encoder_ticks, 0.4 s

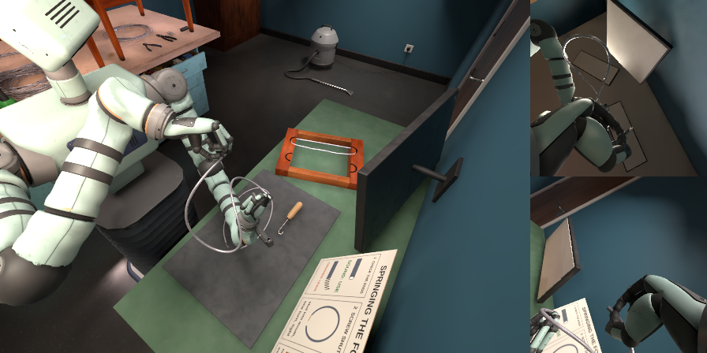R joints 94 31 -44 118 76 -117 90, 462 54 484, 56 8 -83, 68 53 51, 0, tips 15 31 92, 16 42 92, 6 38 53. L joints 35 0 -19 69 -10 98 -127, 521 123 344, 33 64 69, 20 67 -71, 0, tips 15 -31 90, 16 -42 91, 6 -38 53. Torso joints 261. Base. Camera 725 -188 834, -37 54 -76, 82 57 1
3120,2401,1551,3389,2914,718,3071,0,15,31,92,16,42,92,6,38,53,2443,2048,1831,2838,1933,3157,600,0,15,-31,90,16,-42,91,6,-38,53,261,0,0,2048

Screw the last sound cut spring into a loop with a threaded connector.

3158,2411,1547,3310,3052,665,3114,0,17,45,84,19,29,81,6,38,53,2461,2050,1783,2848,1975,3265,573,0,17,-51,74,20,-26,79,6,-38,53,261,0,0,2048
